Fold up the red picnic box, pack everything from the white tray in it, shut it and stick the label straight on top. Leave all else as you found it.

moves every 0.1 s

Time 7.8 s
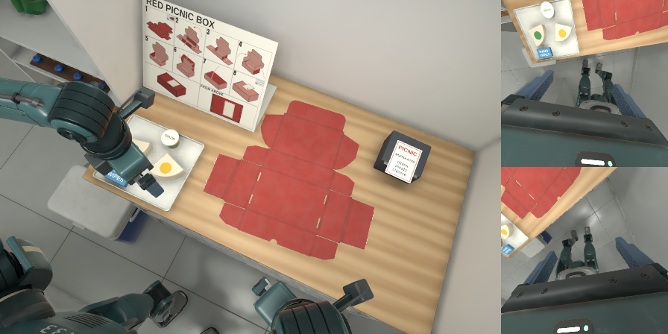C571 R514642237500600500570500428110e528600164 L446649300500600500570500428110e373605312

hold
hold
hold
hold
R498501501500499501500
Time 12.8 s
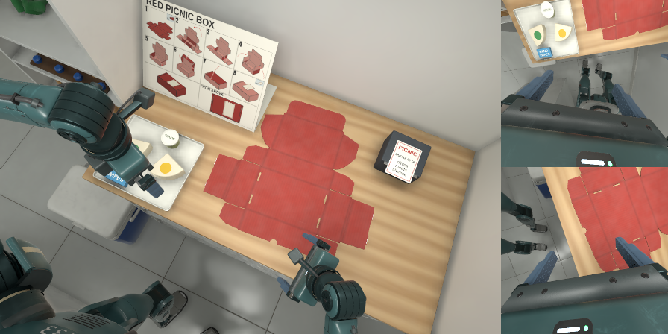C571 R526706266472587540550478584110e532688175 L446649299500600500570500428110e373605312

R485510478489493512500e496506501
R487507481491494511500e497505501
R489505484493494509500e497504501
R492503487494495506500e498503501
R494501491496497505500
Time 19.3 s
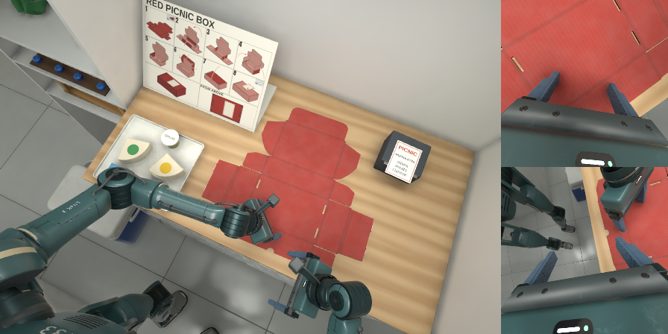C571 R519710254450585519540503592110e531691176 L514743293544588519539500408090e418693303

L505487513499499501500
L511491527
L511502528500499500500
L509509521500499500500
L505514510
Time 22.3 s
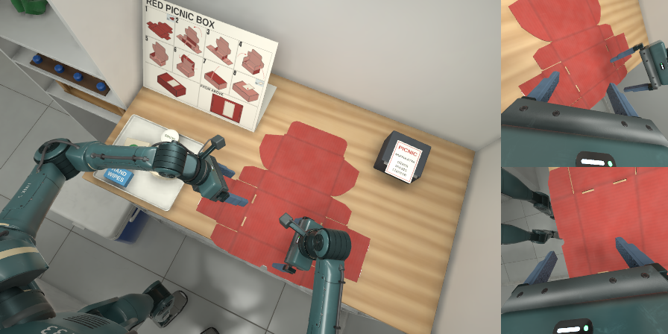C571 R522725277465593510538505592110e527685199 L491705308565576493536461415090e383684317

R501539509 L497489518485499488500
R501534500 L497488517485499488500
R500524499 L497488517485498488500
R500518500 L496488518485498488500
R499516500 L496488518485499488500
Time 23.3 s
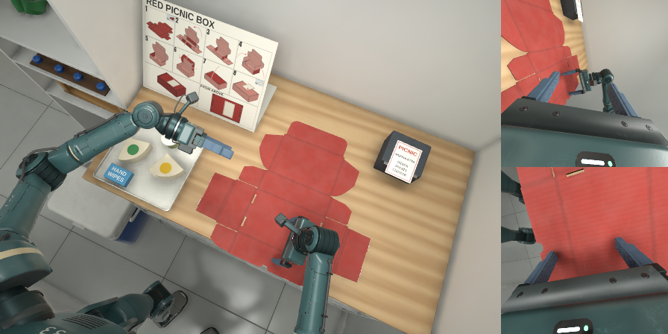C571 R523741280467594512538502593109e523690201 L486692327590528468511412453090e371691311

L501499505
hold
L501500501
R499507498
R497507492499501505500
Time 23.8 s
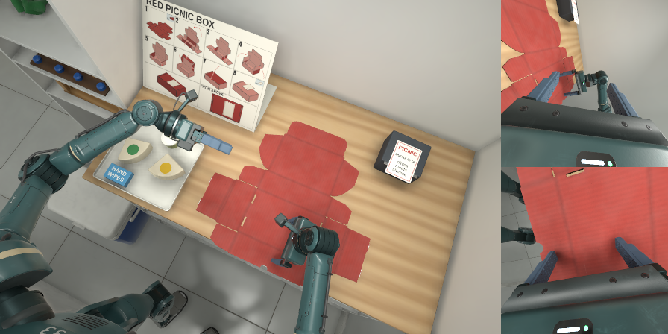C571 R523741280467594512538501593109e523690200 L486692328591525468509411456090e372692311

R494507485501502509500
R491506478501501511500
R489506474500501512500 L500500499
R488506473499501510500
R488507472498501508500
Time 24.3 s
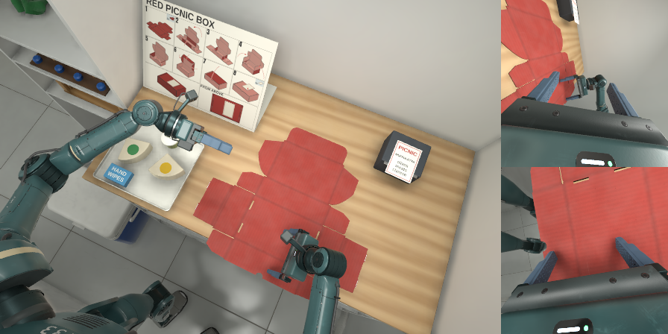C571 R519741271454586520540500592110e524696188 L486692328591525468509411456090e372692311

R487507470
R488507471496500503500
R491507479
hold
hold
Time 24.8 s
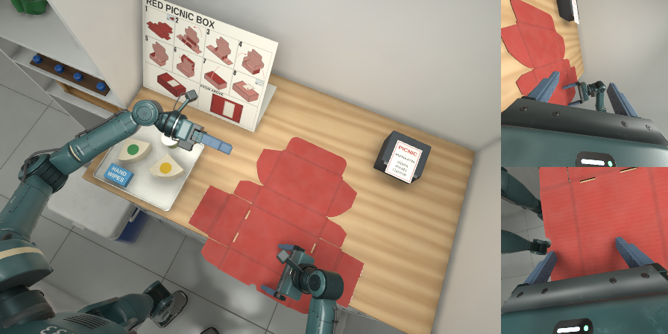C571 R516741262451585522540500591110e524699177 L486692328591525468509411456090e372692311

hold
R499503498497502501500 L509511511500501500490
R499499499500504500500 L517522522500502501480
R500498500504503498500 L521527526499502501500
R500498499508502496500 L521526526500502501480
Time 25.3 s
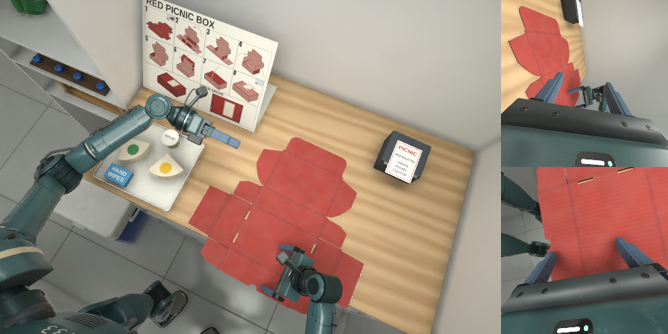C571 R516741262453585526544497590110e524700174 L491699336590526465509411456071e382694311

R499499499511500495500 L520526525500502501500
R499500499512500495500 L518525524500501501500
R500500499512500495500 L511517515
R500500499512500495500 L504506506500500501500
R499500499512500494500 L500501501
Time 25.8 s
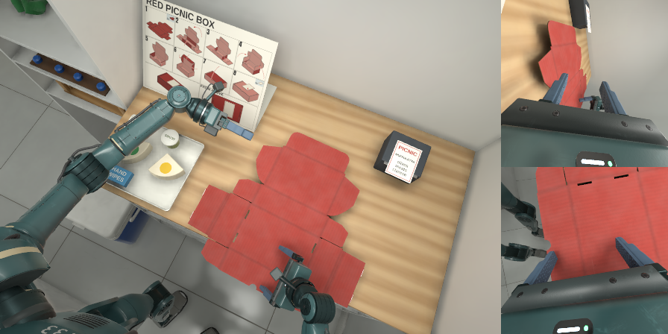C571 R515740261461581544543474586110e522702164 L498709345589527463509411456060e397692312

R499500499512500494500
R499501499512500495500
R499500499511500495500
R500500499507500497500
hold
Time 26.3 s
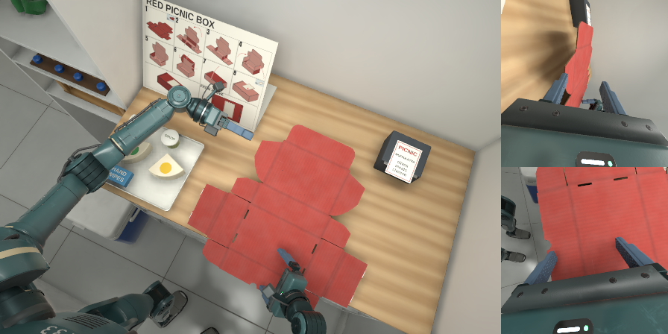C571 R515740261468574559540454579110e519704154 L498709345589527463509411456060e397691312

hold
L511516501494499503493
L523530501489499505482
L530528495491500504500
L530517489497500502482
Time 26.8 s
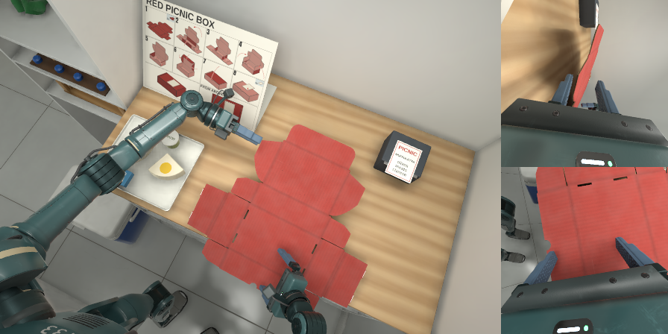C571 R515740261468574559540454579110e519704154 L506718345588527461514407466042e410689310

L530511486
L528509487500499500500
L518506492
hold
L500500501
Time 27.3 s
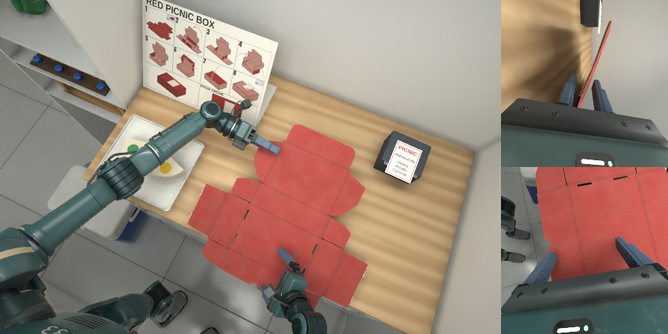C571 R515740261468574559540454579110e519704154 L517722340588527461514407466030e422685307

L500500501500500500470
hold
hold
hold
hold
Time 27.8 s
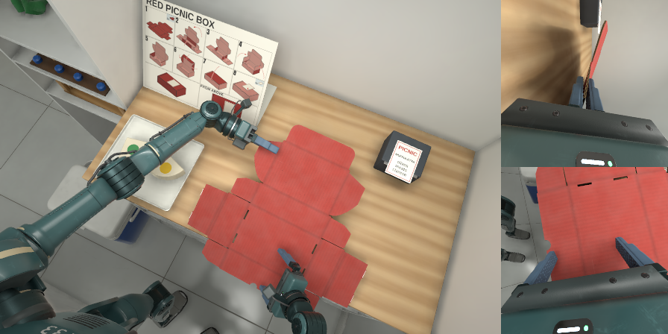C571 R515740260468574559540454579110e519704154 L517722340588527461514407466007e422684307

hold
hold
hold
R500501501497500501500 L500497499504500498500
R500501501493500503500 L499493498508501495500
R500500502490500505500 L498491497511501492500
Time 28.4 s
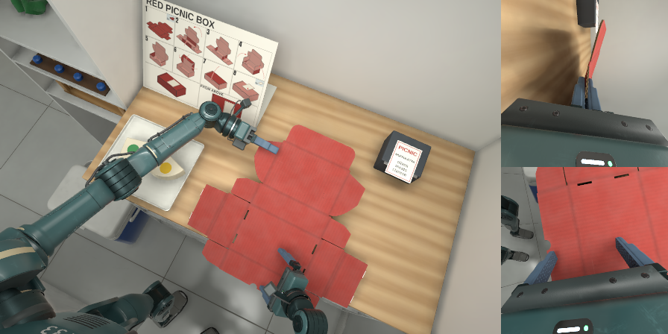C571 R515740261466576555540459582110e520703157 L517720340589526462510408461002e419687307

R500500502489500505500 L497490496513501491500e479514501
R501501502488500505500 L496490494514501490500
R501502501487500506500 L495490492514501490500
R501503501486500506500 L494492489515502489500
R501505501486500506500 L493492487515502489500
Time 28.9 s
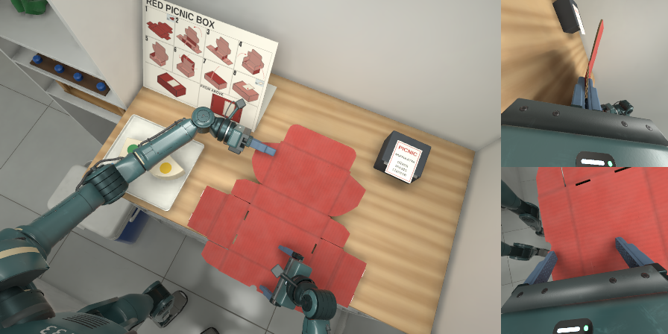C571 R515740261459582539543480588110e523701168 L515716337592520466496419441002e408696306

R501507500487500506500 L493494486514502490500
R500508500488501505500 L494495486512503492500
R500508499489501505500 L496497491507502495500
R500509498489500505500 L498498496503501498500
R500509498492500503500 L497494494505501497500
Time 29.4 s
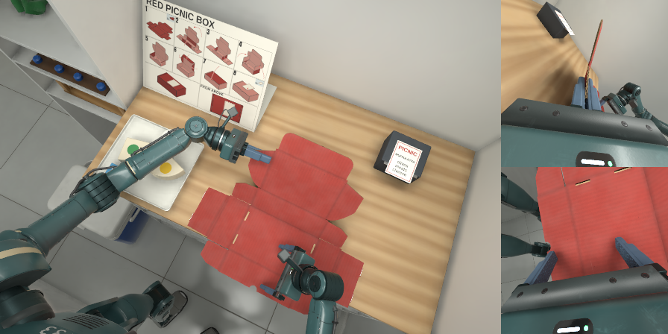C571 R515741262451584523544501590109e524699178 L512713330593514467484435426002e402701302

R499510497 L494489489510502494500
L492487486513502492500
L491488485514502492500e483506497
L490490483514503492500e483506497
L490492482513503492500
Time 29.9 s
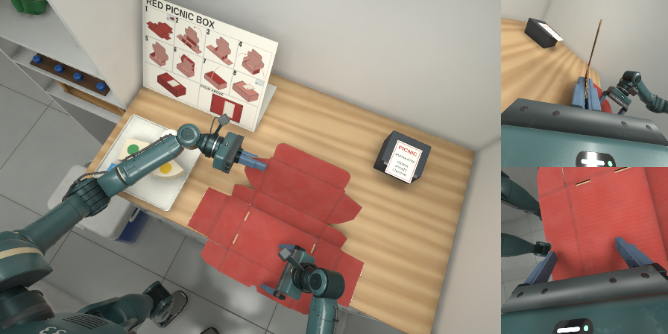C571 R516740262450584521544503590109e524698178 L509708323594510467475455414002e394705300

L489495480513503492500
L489496479514503492500
L489498479514503493500
L489499479513504493500
L488499478513504493500
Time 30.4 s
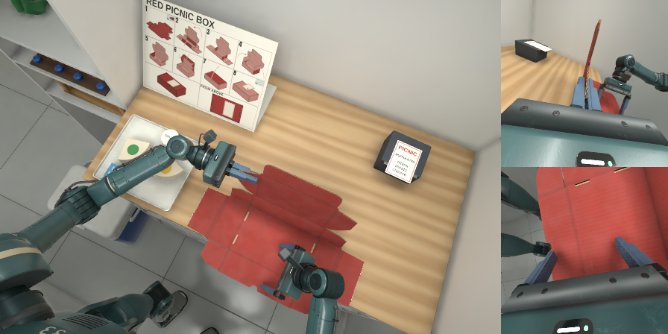C571 R516740262451584521544503590110e524698178 L503703311593505464465487407002e387710295

L489500480512504493500
L493501488507502496500
hold
L499502500
L499502501499501500500
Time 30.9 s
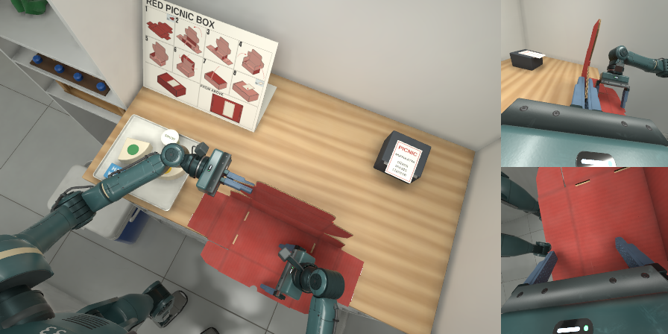C571 R516740262450584521544503590109e524698178 L500702306592504462461501408002e384711293

hold
hold
R492499490500500499500 L495504492506501497500
R486490482505500497500 L490506482513502493500
R487490480510500496500 L486508475516503492500
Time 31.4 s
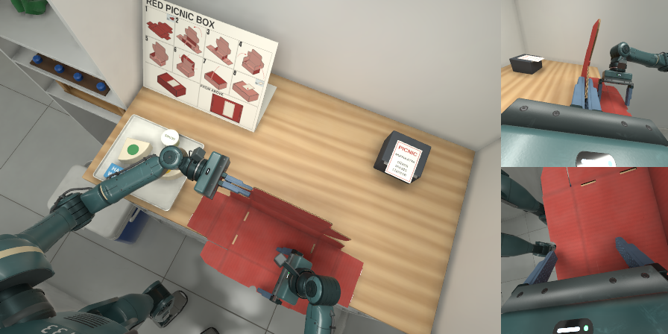C571 R513739259453585525544498590110e524700172 L498702302592503460460512409002e382713291

R492498481513500495495 L487510474516503493500e485505489
R497505486515499495500 L488513476516503494500
R500507490516499495493 L488516477516503494500
R502507492516499495500 L489519477516503493500
R502507493516499495493 L490521478517503494500
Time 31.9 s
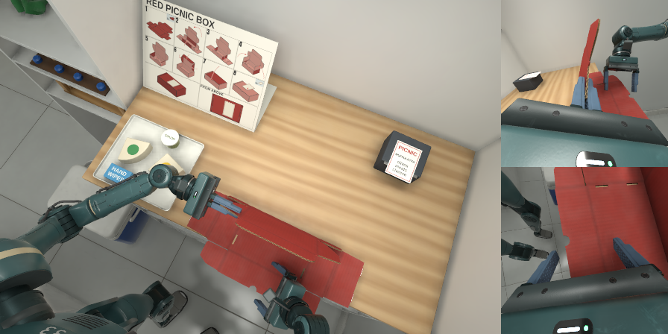C571 R511740252459580545542473587102e521701152 L492705290591503458460542418002e374716284

R503506496516499494500 L490523479517503494500
R503506498516499494492 L491525481516502494500
R502505499516499494500 L491525482516501495500
R502505500516500494489 L492526483517501495500
R503504502516500493500 L492528484517501495500
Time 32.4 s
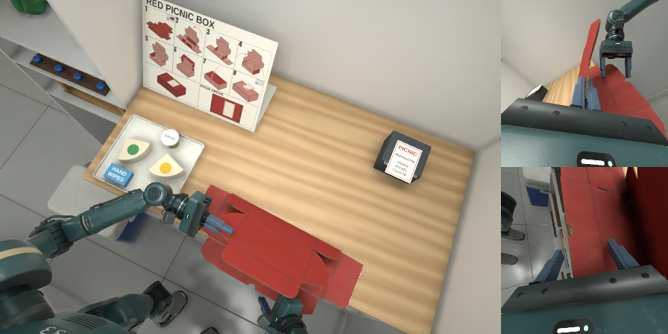C571 R512743250467565568535441573078e514703139 L487715278589505455466573441003e369719274

R503504503516499493488 L492526486515501496500
R503504503516499493500 L495519491509501499500
R502504503516499493489 L498511496
R502503503516499493500
R503502502515500494485
